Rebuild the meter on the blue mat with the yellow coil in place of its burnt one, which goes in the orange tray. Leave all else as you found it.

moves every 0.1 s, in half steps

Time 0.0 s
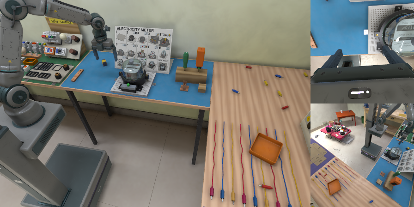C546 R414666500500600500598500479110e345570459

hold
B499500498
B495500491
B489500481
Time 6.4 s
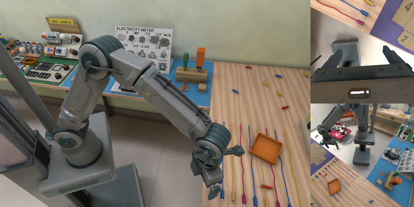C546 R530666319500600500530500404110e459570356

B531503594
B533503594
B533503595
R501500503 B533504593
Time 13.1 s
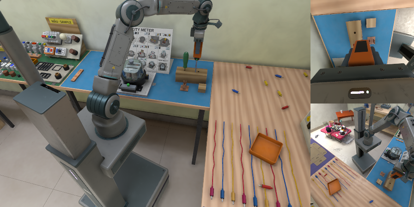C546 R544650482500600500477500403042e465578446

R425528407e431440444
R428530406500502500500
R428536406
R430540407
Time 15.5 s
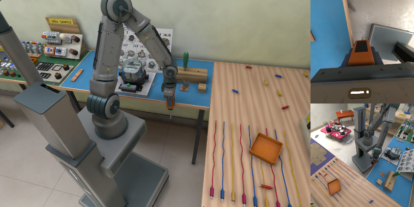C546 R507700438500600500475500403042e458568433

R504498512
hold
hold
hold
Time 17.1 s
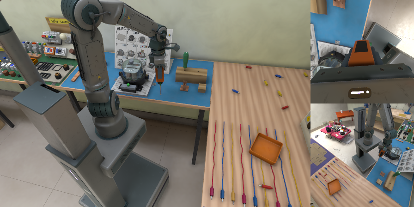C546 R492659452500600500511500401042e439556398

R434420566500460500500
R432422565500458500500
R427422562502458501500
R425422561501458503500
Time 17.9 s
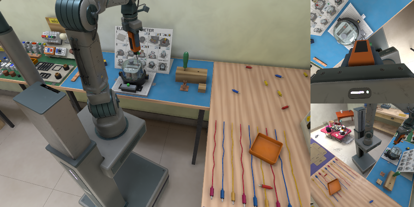C546 R460629478500600499566499425042e437556393

R405478569500450500500
R403490570502448501500
R401498568502448501500
R405506566500448500500
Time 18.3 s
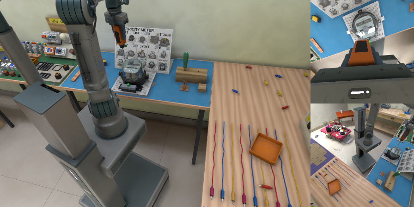C546 R440627492500600500589500455042e433556404

R419528556500456500500
R439554544502468501500e470508548
R466578525503480502500
R484588513502490501500
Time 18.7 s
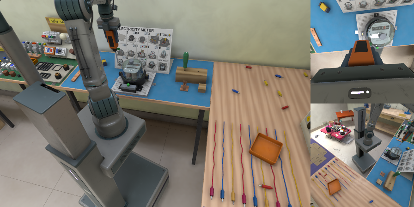C546 R429640501500600501597500475042e427558414

R497576505
R499552502
R501524498
hold
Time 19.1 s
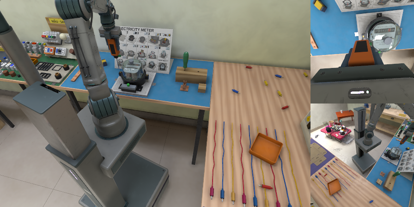C546 R429650501500600501597500475042e426559419

R501498498
hold
R501498498
R503502495
R507506490
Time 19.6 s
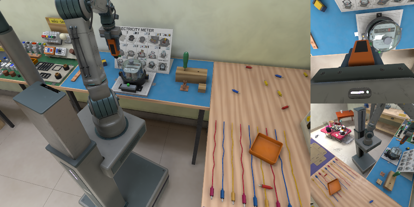C546 R429650501500600501597500475042e426559418

hold
hold
hold
R500508500
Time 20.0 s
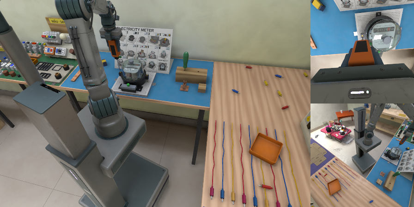C546 R429651500500600501597500475042e426559418

R500518500
R500524500
R500520500
R501512498
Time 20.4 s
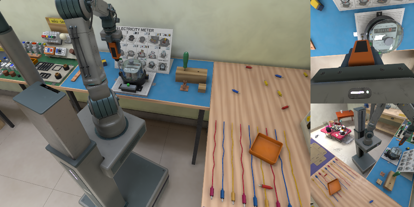C546 R429654500500600501597500475042e426559419

hold
R500512500
hold
hold
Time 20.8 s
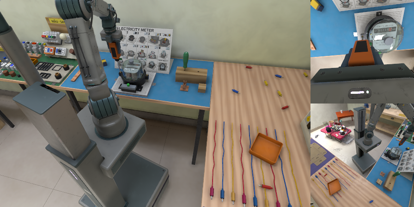C546 R430654500500600501597501474042e426559419

hold
hold
hold
hold
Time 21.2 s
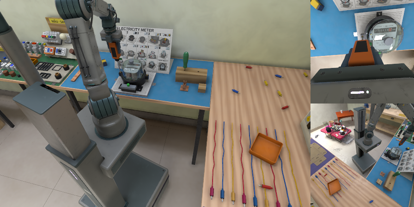C546 R430654500500600501597501475042e426559419

hold
R500512500
hold
R500512500
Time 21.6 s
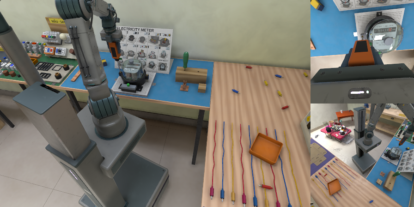C546 R430654500500600501597501475042e426559419

hold
R500512500
hold
R500512500
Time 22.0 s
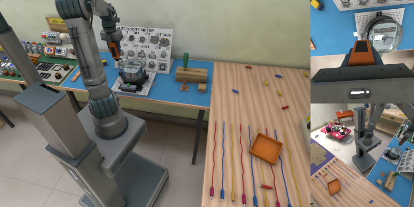C546 R430654500500600501597501475042e426559419

hold
hold
R500512500
hold
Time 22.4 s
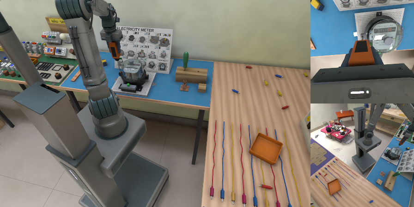C546 R430654500500600501597501475042e426559419

R500512500
hold
R500512500
hold
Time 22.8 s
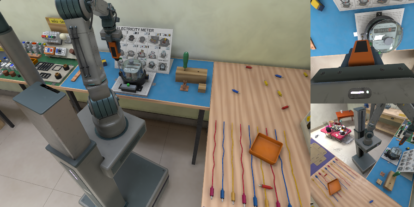C546 R429654500500600501597501475042e426559419

hold
hold
hold
hold
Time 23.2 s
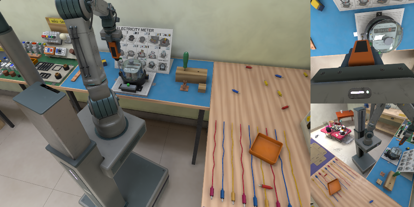C546 R429654500500600501597501475042e426559419

hold
hold
hold
R500498500
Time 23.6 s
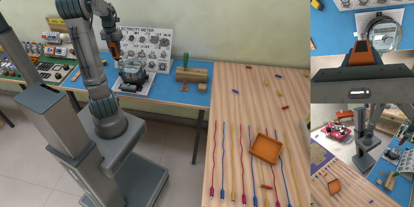C546 R429654500500600501597501475042e426559419

R501482498
R501456498
R501432498
R506412499
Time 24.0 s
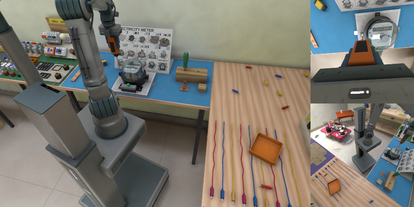C546 R430644500500600501597500475042e427558416

R514402497
R541408489498500499500
R572428483
R598456476
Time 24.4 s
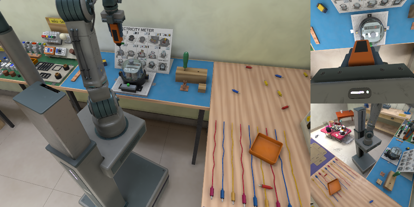C546 R440627497500600500597500475042e430557411

R614478470
R620498468
R617516470
R599540475
